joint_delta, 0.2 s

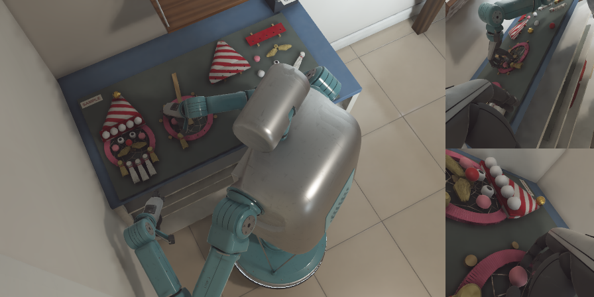R joints 41 7 -49 100 0 -91 49, 521 -30 14, 0 0 -100, 100 0 0, 19, tips 17 23 107, 17 70 108, 6 44 67. L joints -17 58 29 135 88 -77 -32, 330 310 107, 0 0 -100, -50 87 0, 96, tips 15 12 123, 21 -106 124, 4 -106 125. Torso joints 249. Base. Camera -78 497 1553, 23 -32 -92, -84 -55 -2

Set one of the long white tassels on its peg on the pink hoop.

R500500500500500500500502t499498500i500502500m500500506
